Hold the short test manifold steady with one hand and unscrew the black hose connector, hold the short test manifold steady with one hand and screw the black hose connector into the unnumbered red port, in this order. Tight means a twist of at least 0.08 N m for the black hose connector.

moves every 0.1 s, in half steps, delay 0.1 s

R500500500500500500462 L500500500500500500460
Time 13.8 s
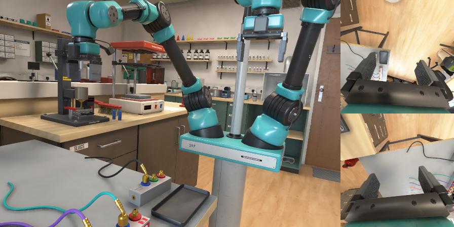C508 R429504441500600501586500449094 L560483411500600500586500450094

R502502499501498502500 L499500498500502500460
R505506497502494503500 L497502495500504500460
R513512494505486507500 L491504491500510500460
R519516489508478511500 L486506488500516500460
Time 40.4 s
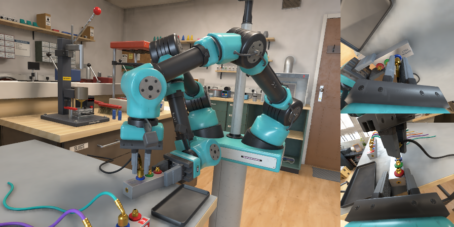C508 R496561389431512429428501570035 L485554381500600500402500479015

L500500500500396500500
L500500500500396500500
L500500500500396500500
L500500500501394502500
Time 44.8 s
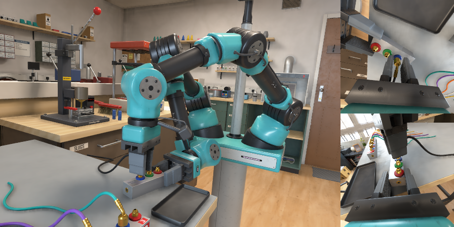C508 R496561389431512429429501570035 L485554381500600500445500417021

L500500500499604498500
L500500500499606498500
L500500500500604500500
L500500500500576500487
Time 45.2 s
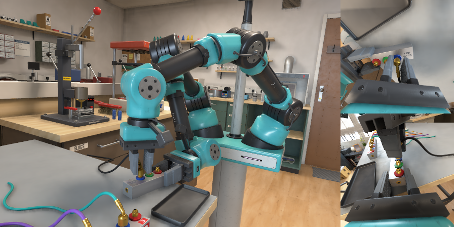C508 R496561389431512429429501570035 L485554381500600500402500481021

L500500500500498500500
L500500500500428500500
L500500500501398502500
L500500500500394500500
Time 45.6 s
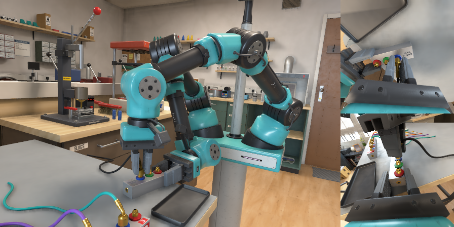C508 R496561389431512429429501570035 L485554381500600500413500450015

L500500500500394500500
L500500500500394500500
L500500500500394500500
L500500500500400500510
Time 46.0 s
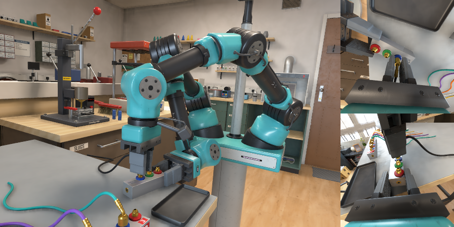C508 R496561389431512429428501570035 L485554381500600500476500403015

L500500500500466500506
L500500500500550500500
L500500500500594500500
L500500500500604500500
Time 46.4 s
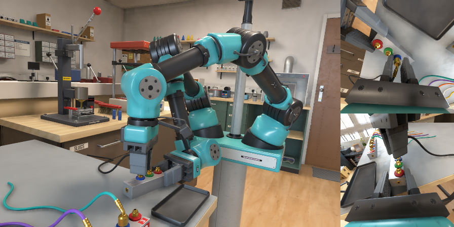C508 R496561389431512429428501570035 L485554381500600500460500408021

L500500500500606500500
L500500500500606500500
L500500500500606500500
L500500500500606500500
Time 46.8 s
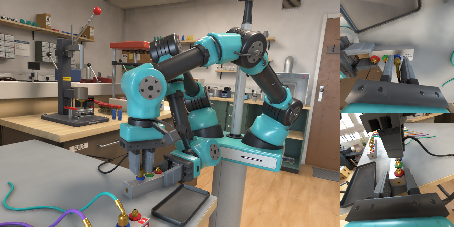C508 R496561389431512429428501570035 L485554381500600500406500466021

L500500500500564500488
L500500500500482500500
L500500500500418500500
L500500500500398500500
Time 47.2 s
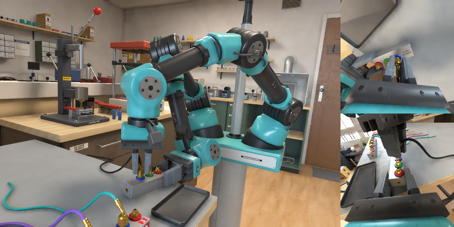C508 R496561389431512429428501570035 L485554381500600500407500464015

L500500500500394500500
L500500500500396500500
L500500500500394500500
L500500500500396500500
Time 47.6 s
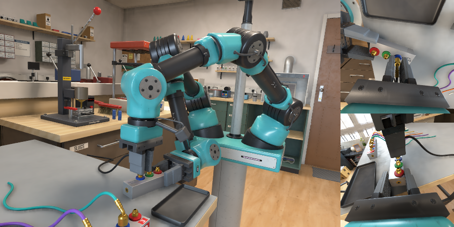C508 R496561389431512429428501570035 L485554381500600500461500408015

L500500500500402500500
L500500500500438500500
hold
hold
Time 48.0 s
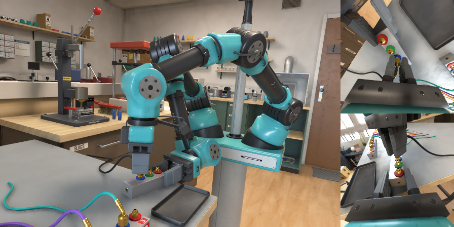C508 R496561389431512429428501570035 L485554381500600500506500400015

L500500500500500500500
L500500500500506500510
L500500500500544500506
L500502500500584500500
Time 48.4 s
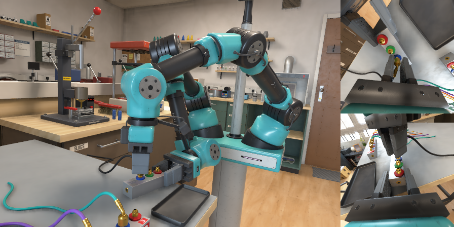C508 R496561389431512429428501570035 L485554381500600500492500400023

L500502500500600500500
L500500500500606500500
L500500500500606500500
L500500500500606500500
